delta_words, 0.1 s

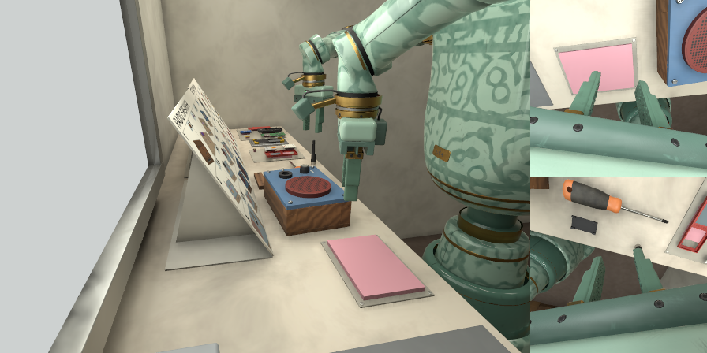R 136 206 910, 0 100 0, -63 0 77, 38. L 137 210 476, -1 100 1, 17 0 98, 46. Base. Camera 1145, -1 37 93, 100 3 0

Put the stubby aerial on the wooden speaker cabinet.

R right 10 down 4 away 44 cw 5 L right 0 B500500500
